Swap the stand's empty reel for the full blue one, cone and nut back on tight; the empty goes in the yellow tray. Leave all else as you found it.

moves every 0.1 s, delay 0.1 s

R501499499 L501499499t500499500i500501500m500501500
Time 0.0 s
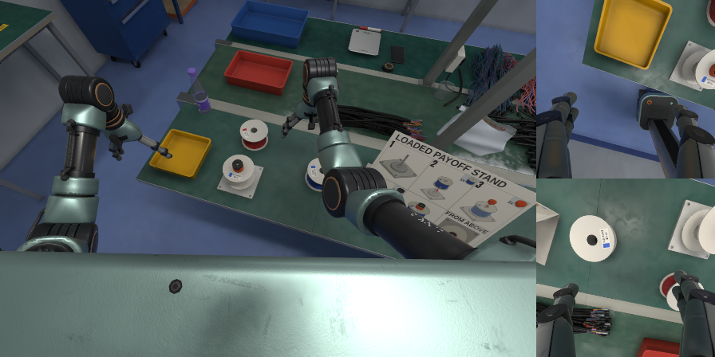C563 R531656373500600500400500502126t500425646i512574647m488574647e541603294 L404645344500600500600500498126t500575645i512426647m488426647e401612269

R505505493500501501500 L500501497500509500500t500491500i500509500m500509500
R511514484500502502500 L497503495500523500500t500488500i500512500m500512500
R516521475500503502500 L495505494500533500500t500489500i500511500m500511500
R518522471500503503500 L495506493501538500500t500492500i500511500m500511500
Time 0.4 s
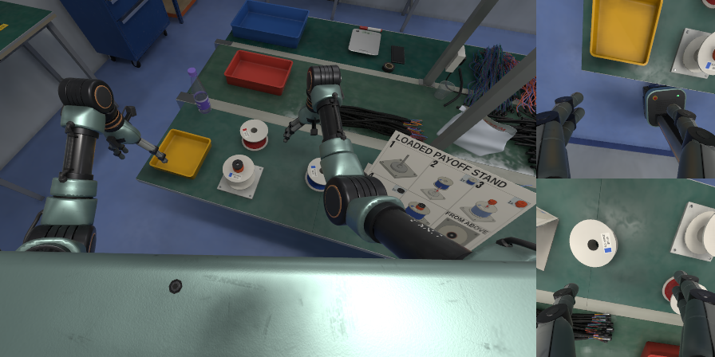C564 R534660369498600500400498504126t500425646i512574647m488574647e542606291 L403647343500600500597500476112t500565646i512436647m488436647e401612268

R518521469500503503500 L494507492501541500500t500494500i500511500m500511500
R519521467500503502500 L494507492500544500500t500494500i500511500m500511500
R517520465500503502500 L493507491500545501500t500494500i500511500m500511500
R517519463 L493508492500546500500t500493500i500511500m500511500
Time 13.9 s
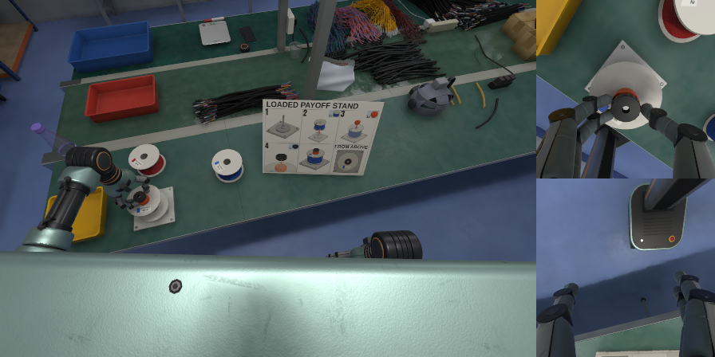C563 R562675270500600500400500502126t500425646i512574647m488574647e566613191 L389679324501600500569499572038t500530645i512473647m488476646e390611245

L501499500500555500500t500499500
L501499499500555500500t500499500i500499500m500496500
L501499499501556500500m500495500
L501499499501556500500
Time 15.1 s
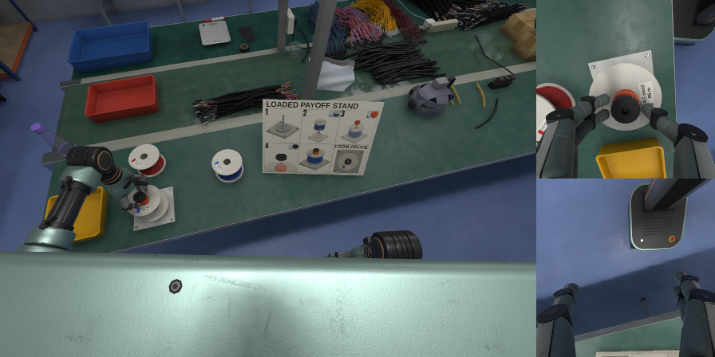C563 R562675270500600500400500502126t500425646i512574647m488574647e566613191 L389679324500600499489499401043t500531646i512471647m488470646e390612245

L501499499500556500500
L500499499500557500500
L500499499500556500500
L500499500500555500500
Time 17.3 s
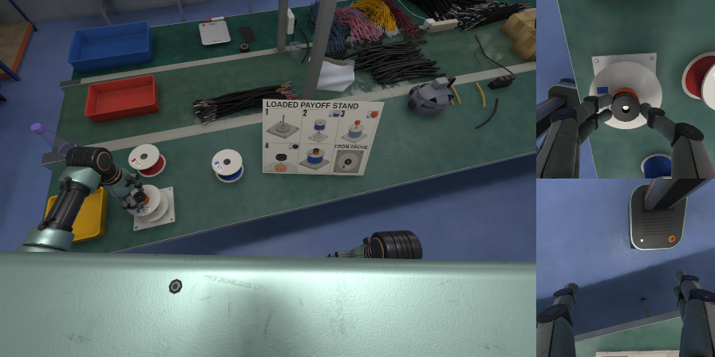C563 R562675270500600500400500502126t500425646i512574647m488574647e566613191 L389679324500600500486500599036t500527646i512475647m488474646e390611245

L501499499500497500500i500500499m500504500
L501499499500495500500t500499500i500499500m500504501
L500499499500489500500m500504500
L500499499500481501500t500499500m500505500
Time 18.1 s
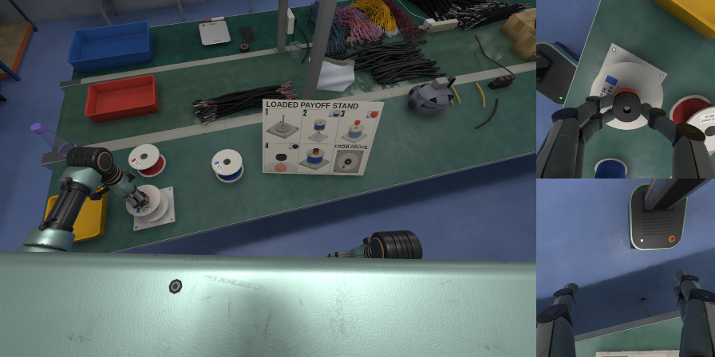C563 R562675270500600500400500502126t500425646i512574647m488574647e566613191 L389679324500600500430500572032t500528645i512478646m488480647e390611245

L501498499500445500500t500478493i500514496m500517494
L501498498500445500500t500476491i500516495m500519493
L501498498500446500500t500473489i500519494m500521492
L501498498500446500500t500470487i500521492m500523490
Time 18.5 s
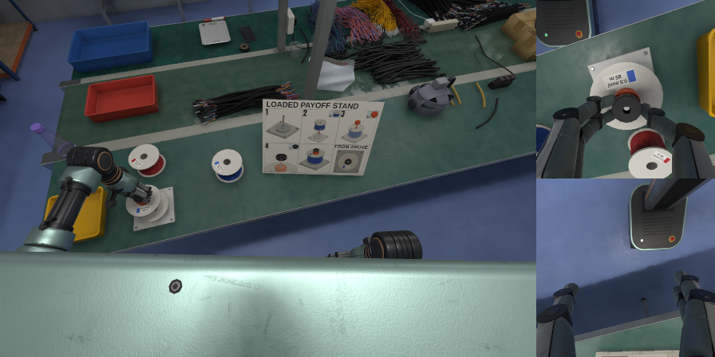C563 R562675270500600500400500502126t500425646i512574647m488574647e566613191 L389679324500600500400500499030t500527645i512479646m488480646e391611245

L501499497500445500500
L501498497500445500500
L502498497500444499500
L502499497500445499500
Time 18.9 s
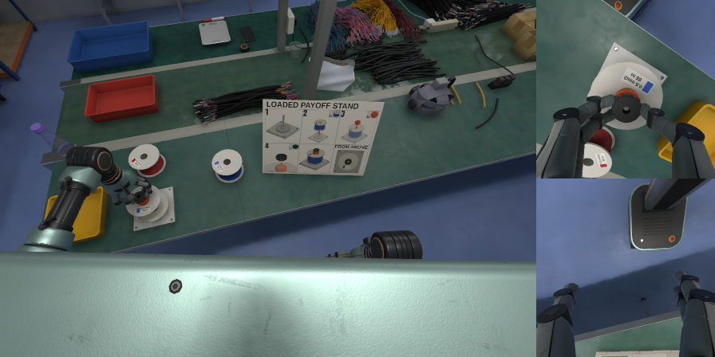C563 R562675270500600500400500502126t500425646i512574647m488574647e566613191 L389679324500600500432500426029t500526645i512479646m488480646e390611245

L502498497499445500500
L503498497499446500500
L503499497500445500500
L503499497500445500500
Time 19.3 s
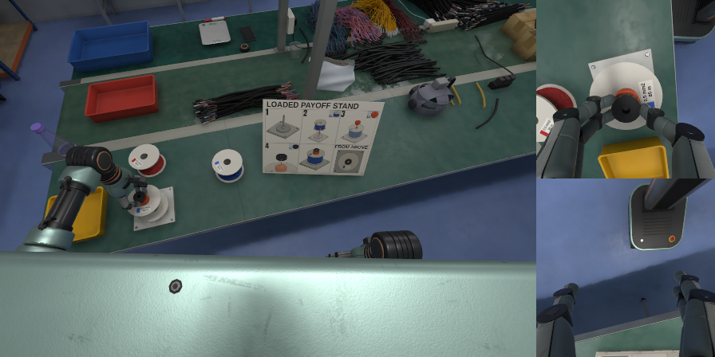C563 R562675270500600500400500502126t500425646i512574647m488574647e566613191 L389679324500600500507500400029t500526645i512479646m488480646e390611245

L503498498500444499500
L503499498500446499500
L503499498499446500500
L503499498499446500500t500472488m500525490
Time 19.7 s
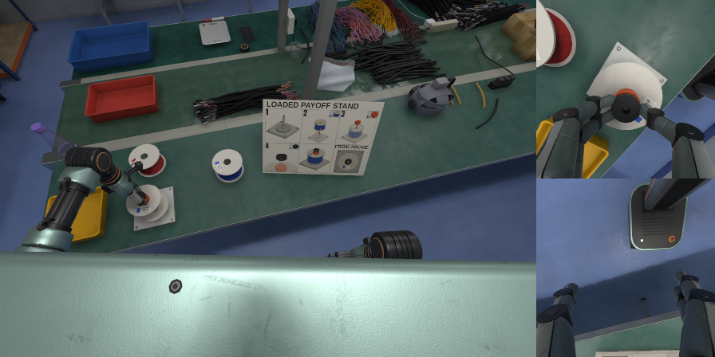C563 R562675270500600500400500502126t500425646i512574647m488574647e566613191 L389679324500600501578500437029t500525645i512478646m488480646e390611245

L503499499500446499500
L503499499500446499500
L503499499500446500500
L503499499500446500500
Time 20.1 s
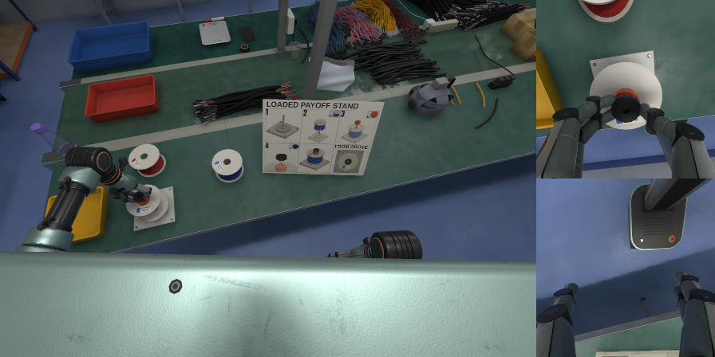C563 R562675270500600500400500502126t500425646i512574647m488574647e566613191 L389679324500600500599500514029t500526645i512478646m488480646e390611245

L503499499500446499500
L502499499500446499500
L502499499500446500500
L502499499500450500500
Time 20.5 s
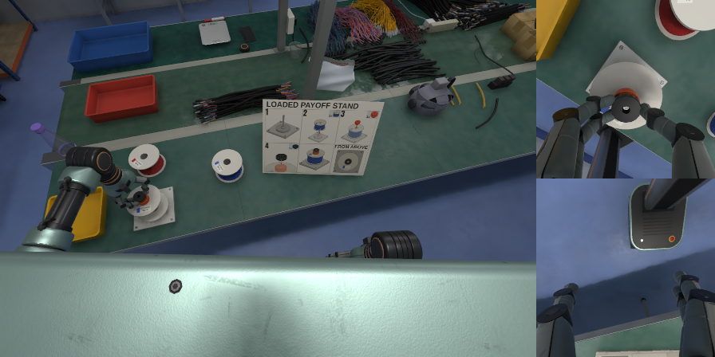C563 R562675270500600500400500502126t500425646i512574647m488574647e566613191 L389679324500600500558500582029t500526645i512478646m488480646e390611245

L502499499500467500500
hold
hold
hold
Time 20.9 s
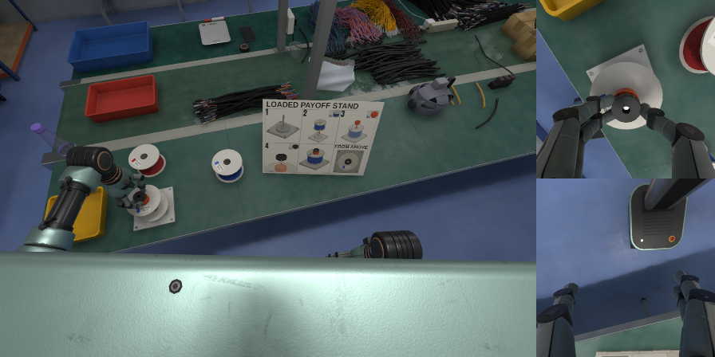C563 R562675270500600500400500502126t500425646i512574647m488574647e566613191 L389679324500600500522501597029t500526645i512478646m488480646e390611245

Lt500485496i500511497m500513496
L501498499501502500500t500499500i500501500m500501500
L501498499501506500500t500501500i500499500m500499500
L501498499500513500500t500502500i500497500m500497500
L501499500500530500500t500503500i500497500m500496500
L501499500500546500500t500504500i500495500m500492500
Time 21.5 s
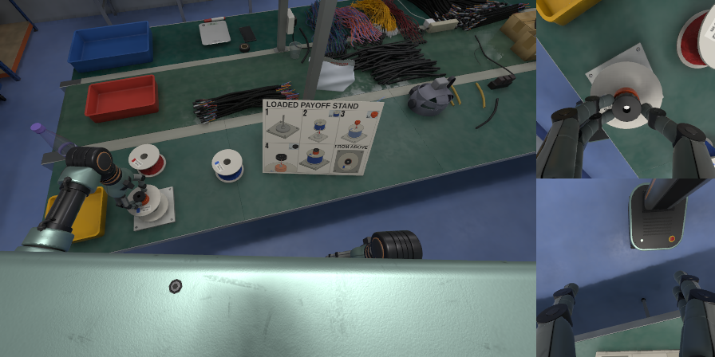C563 R562675270500600500400500502126t500425646i512574647m488574647e566613191 L389678324500600500532500595034t500529645i512476646m488478647e390611245

L501499500500555500500t500504500i500495500
L501499499500556500500t500501500
L500499499500556500500t500499500
L500499499501555500500
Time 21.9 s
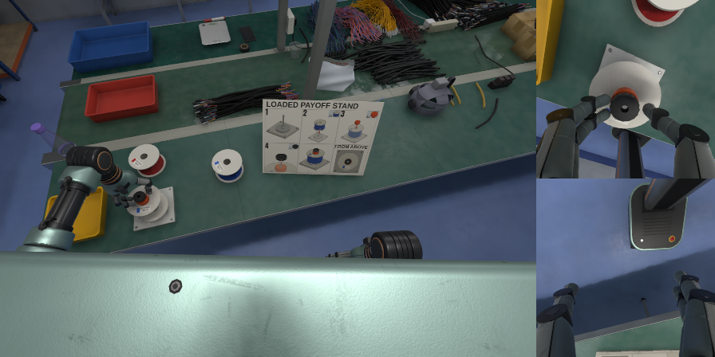C563 R562675270500600500400500502126t500425646i512574647m488574647e566613191 L389678324500600500588500547044t500532645i512471646m488471647e390611245

L500499500501556500500
L501499499500556500500
L501499499500556500500
L501499500500555500500
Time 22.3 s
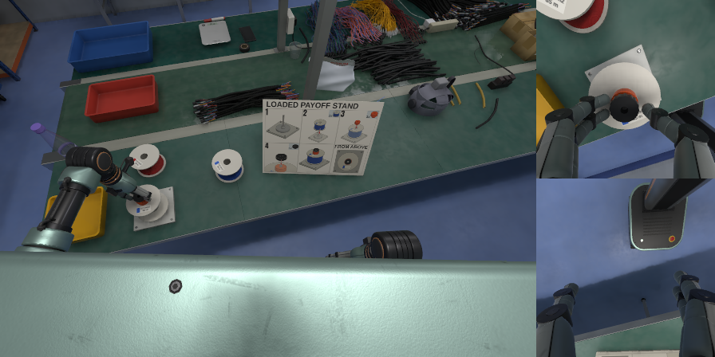C563 R562675270500600500400500502126t500425646i512574647m488574647e566613191 L389678324500600500594500467044t500531645i512470646m488470647e390611245

L500499500500555500500
L500499499500556500500
L500498499500556500500
L501499499500556500500
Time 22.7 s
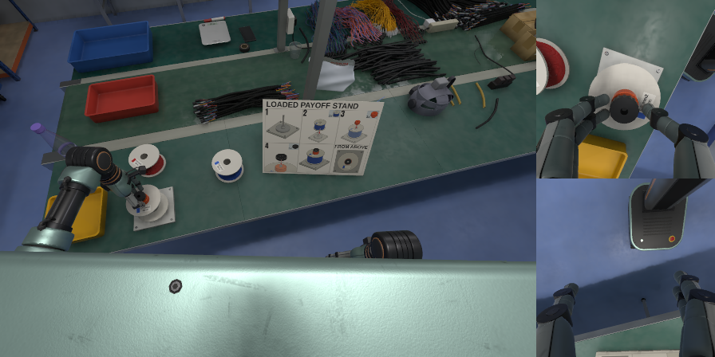C563 R562675270500600500400500502126t500425646i512574647m488574647e566613191 L389678324500600500539500408044t500531645i512470646m488470647e390611245

L501499500500555500500
L501499500500556500500
L500499499501555500500
L500499499501556500500
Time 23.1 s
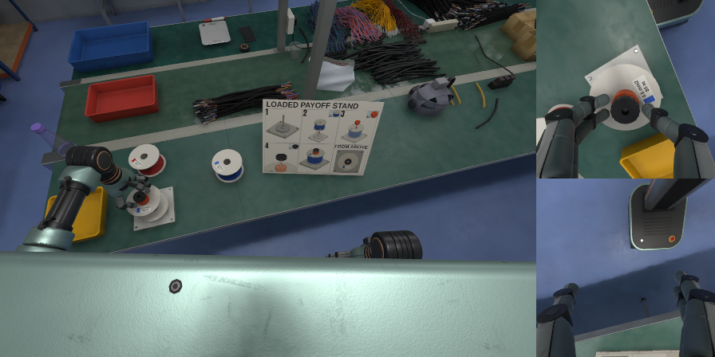C563 R562675270500600500400500502126t500425646i512574647m488574647e566613191 L389678324500600500459500409044t500531645i512470646m488470647e390611245

L501499499500556500500
L501499500500556500500
L500499500500556500500
L500499499500555500500
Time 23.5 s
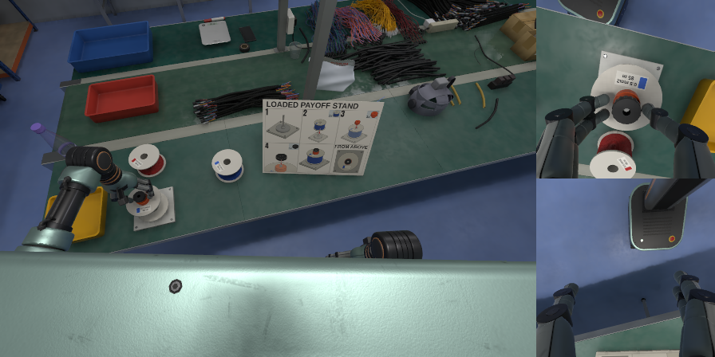C563 R562675270500600500400500502126t500425646i512574647m488574647e566613191 L389678324501600500405500470044t500531645i512470646m488470647e390611245

L501499499501556500500
L501499499501556500500
L500499499500555501500
L500499499500555501500
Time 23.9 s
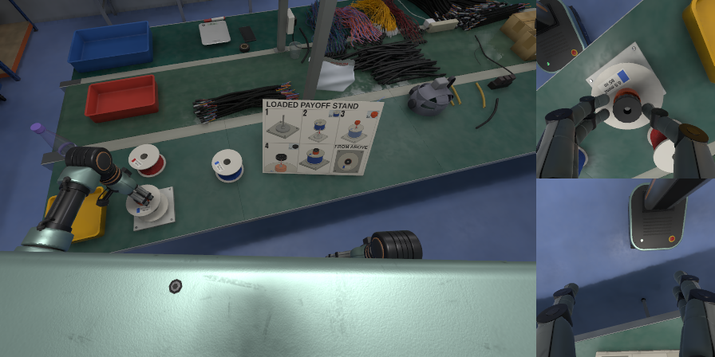C563 R562675270500600500400500502126t500425646i512574647m488574647e566613191 L389678324501600500414501550044t500531645i512470646m488470647e390611245

L501499500500556500500
L501499500500551500500
L501499500500532500500
L501499499501512500500
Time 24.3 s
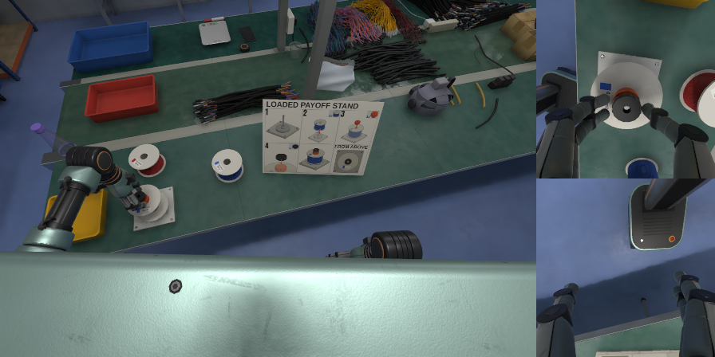C563 R562675270500600500400500502126t500425646i512574647m488574647e566613191 L389678324500600500476500597044t500531645i512470646m488470647e390611245

hold
L501499499500500500500
hold
hold
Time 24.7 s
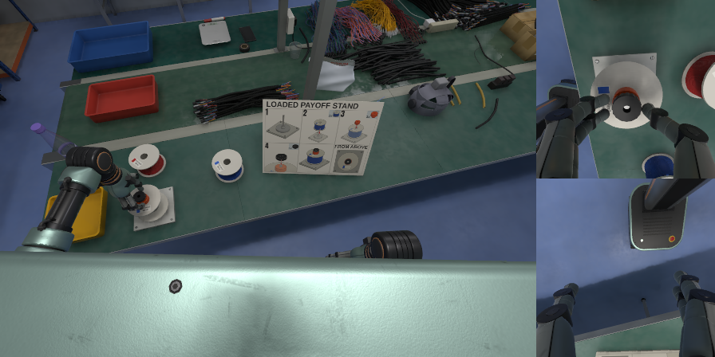C563 R562675270500600500400500502126t500425646i512574647m488574647e566613191 L389678324500600500487500599044t500531645i512470646m488470647e390611245

L500499500500499500500t500496500i500504500m500505500
Lt500495500
L500499500500498500500t500495500i500505500m500505500
L500499499500498500500t500501500i500504500m500505500
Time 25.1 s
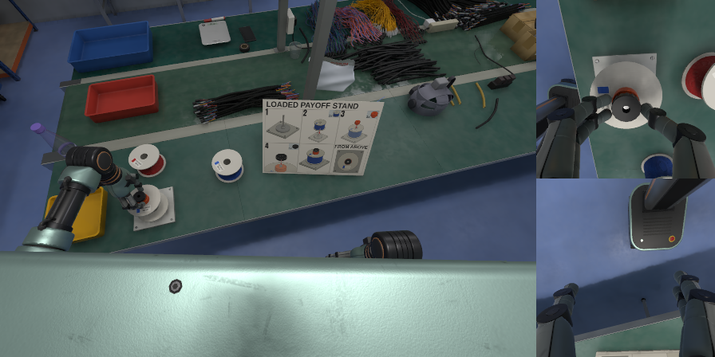C563 R562675270500600500400500502126t500425646i512574647m488574647e566613191 L389678324500600500486500599037t500528645i512473646m488474647e390611245

L501499499500497500500t500501500i500504500m500505500
L501499499500495500500i500504500m500505500
L501499499500490500500i500505500m500506500
L500499500500482500500t500494498i500504499m500505498
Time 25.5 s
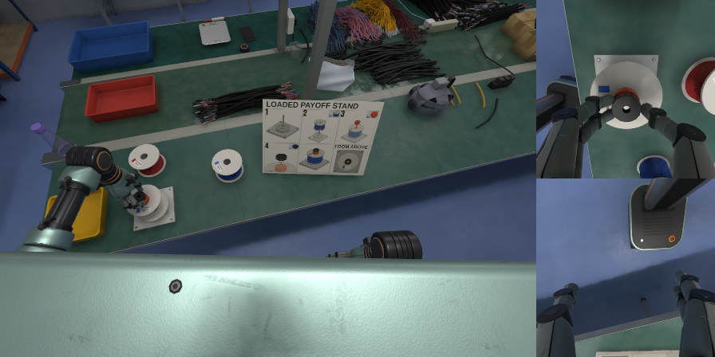C563 R562675270500600500400500502126t500425646i512574647m488574647e566613191 L389678324500600500479500598034t500529646i512477647m488478647e390611245

L500499500500466500500t500481494i500511496m500513495
L500499500500452500500t500471488i500519492m500520491
L500498500500447500500t500470487i500521491m500523490
L501498499500445500500t500470487i500522491m500524490
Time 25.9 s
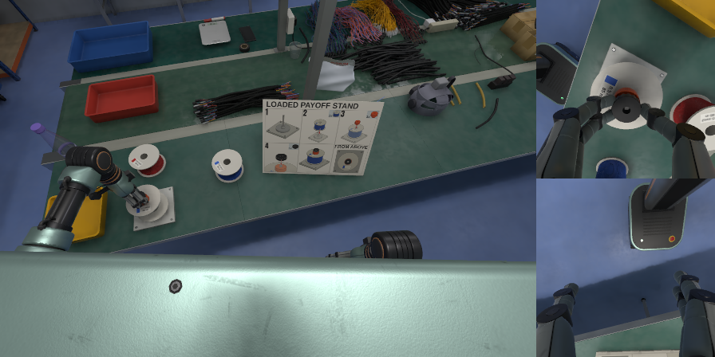C563 R562675270500600500400500502126t500425646i512574647m488574647e566613191 L389679324501600500431500572030t500526645i512479646m488480646e390611245

L501498499500446501500
L501498499500446501500i500522492
L501498498500445500500
L501498498500445500500
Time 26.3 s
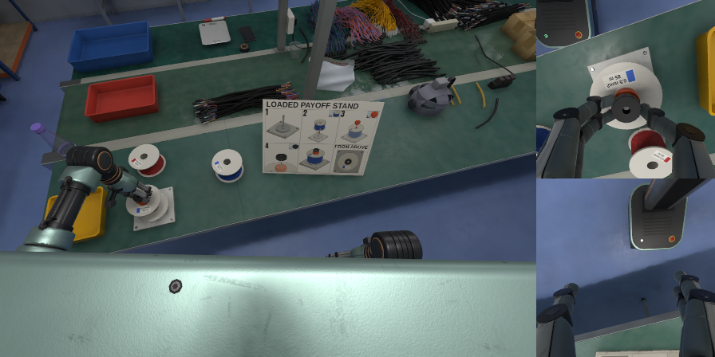C563 R562675270500600500400500502126t500425646i512574647m488574647e566613191 L389679324500600500400500499029t500526645i512479646m488480646e390611245

L501498498500446500500
L501498498500445500500
L501498498500445500500
L502498498500445500500
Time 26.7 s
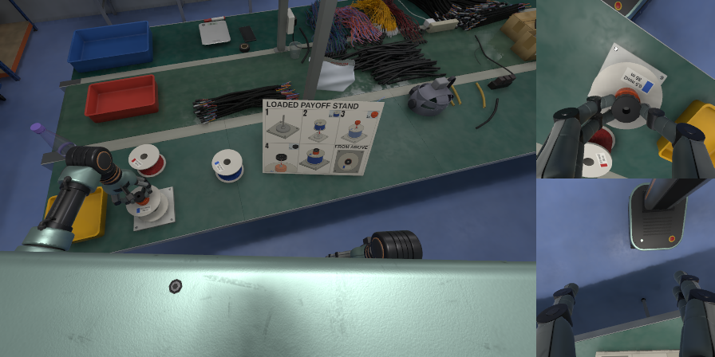C563 R562675270500600500400500502126t500425646i512574647m488574647e566613191 L389679324500600500432500427029t500526644i512479646m488480646e390611245

L502498498500445500500
L502498498500446500500
L502498498500446500500
L502499498500446499500
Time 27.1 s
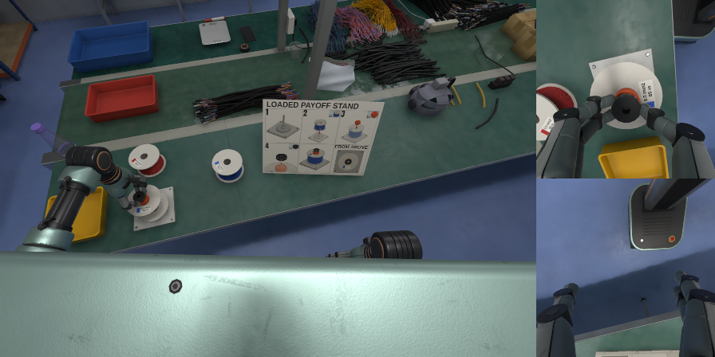C563 R562675270500600500400500502126t500425646i512574647m488574647e566613191 L389678324500600500508500400029t500526644i512479646m488480646e390611245

L503499498500446499500
L503498498500445500500
L503499499499445500500
L503499499500446499500
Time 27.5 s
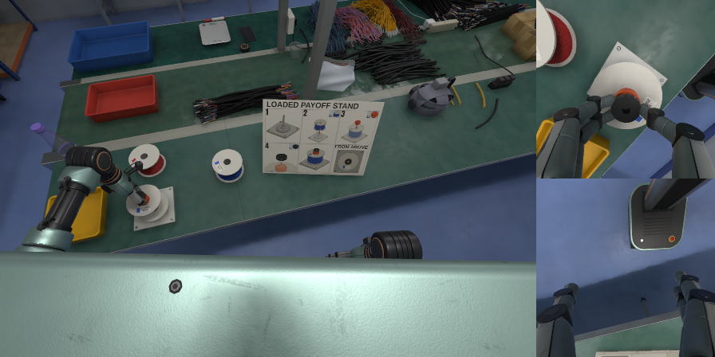C563 R562675270500600500400500502126t500425646i512574647m488574647e566613191 L389678324499600500577501437029t500526644i512479646m488480646e390611245

L503499499500444499500
L503499499500445500500
L502499499500446500500
L502499500500445499500
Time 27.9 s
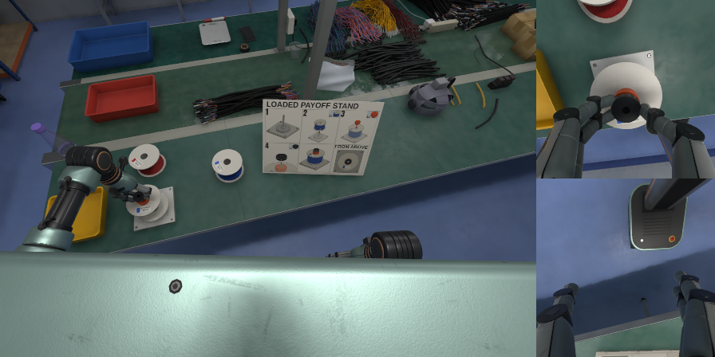C563 R562675270500600500400500502126t500425646i512574647m488574647e566613191 L389678324499600500599501513029t500526644i512479646m488480646e390611245

L502499500500445499500
L502499500500446500500
L502499500500444500500
L502499500500449500500
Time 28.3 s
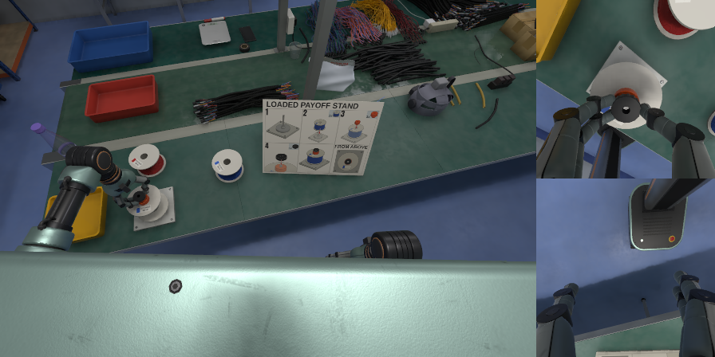C563 R562675270500600500400500502126t500425646i512574647m488574647e566613191 L389678324500600500558500581029t500526644i512479646m488480646e390611245

L501499500500469500500
L501499500501488500500
hold
hold
